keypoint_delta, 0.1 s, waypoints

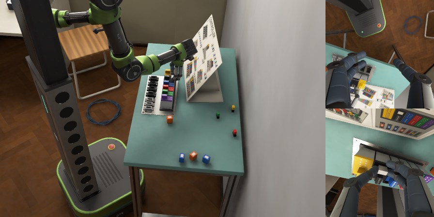R 64 1208 1371, -17 98 -4, 31 2 -95, 15, tips 0 -10 146, 12 23 147, -12 21 147. L -250 1104 1470, 6 100 -5, -16 5 99, 61, tips 0 39 146, 12 -39 147, -12 -39 147. Base. Camera 1303, 0 73 68, 100 -1 0

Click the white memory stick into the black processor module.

R500485501506500485496499513t500512495i500500500m500478492 L500500500500500496499501505t500500500i500500500m500500500 B500500501
